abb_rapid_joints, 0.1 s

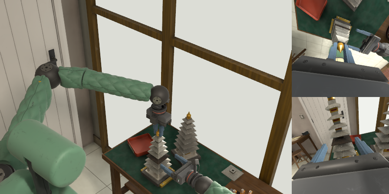R joints 77 57 -104 114 -141 -23 -149, 715 -86 149, 28 96 0, 96 -28 0, 88. L joints 106 27 -101 103 103 -83 63, 737 -10 282, 0 0 -100, -18 -98 0, 21. Torso joints 644. Camera -350 -586 1314, 71 42 -56, 51 -86 -1
T_ROB_R: MoveAbsJ [77.3,56.7,-104.1,113.6,-141.1,-23.3,-148.6], vmax, fine, tool0;
T_ROB_R: g_MoveTo 88.0;
T_ROB_L: MoveAbsJ [106.3,27.4,-101.1,102.9,103.1,-83.3,63.1], vmax, fine, tool0;
T_ROB_L: g_MoveTo 20.9;
Set_torso [644.4];

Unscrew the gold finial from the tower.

T_ROB_L: MoveAbsJ [107.7,27.2,-102.8,103.1,103.6,-81.7,91.9], vmax, fine, tool0;
T_ROB_L: g_MoveTo 0.0;
